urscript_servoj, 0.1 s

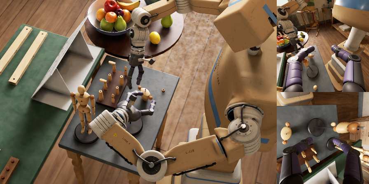R joints 59 34 -71 74 -65 5 54, 418 -160 961, -2 56 -83, 40 76 51, 53, tips 0 -35 146, 0 35 147. L joints 74 28 -66 72 -83 49 105, 345 68 1194, -48 -80 -35, -85 53 -4, 43, tips 0 30 146, 0 -30 147. Torso joints 666. Base. Camera 292 918 2464, 6 -57 -82, -99 -14 3
servoj([1.0264, 0.6018, -1.2450, 1.2928, -1.1289, 0.0945, 0.9380]) # right
rq_move(148) # right
set_thumb([0.000, -0.035, 0.146]) # right
set_index([0.000, 0.035, 0.147]) # right
servoj([1.2950, 0.4801, -1.1584, 1.2555, -1.4545, 0.8560, 1.8407]) # left
rq_move(167) # left
set_thumb([0.000, 0.030, 0.146]) # left
set_index([0.000, -0.030, 0.147]) # left
set_torso([0.666])
set_base([0.000, 0.000, 0.0000])

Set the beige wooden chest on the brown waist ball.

servoj([1.0799, 0.5735, -1.3736, 1.1812, -1.1043, 0.1772, 0.5172]) # right
rq_move(146) # right
set_base([0.000, 0.000, 0.0003])
